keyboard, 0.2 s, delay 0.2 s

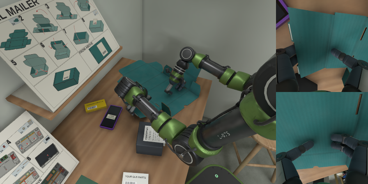R 200 738 750, 3 100 3, 78 -4 62, 40, tips 0 -28 127, 12 29 130, -12 29 131. L -3 735 617, 0 100 9, 78 -6 62, 42, tips 0 30 129, 12 -30 131, -12 -29 131. Camera 740, -1 70 71, 100 1 0

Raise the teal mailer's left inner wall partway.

R> z4 L> r2 k5 j7 x1
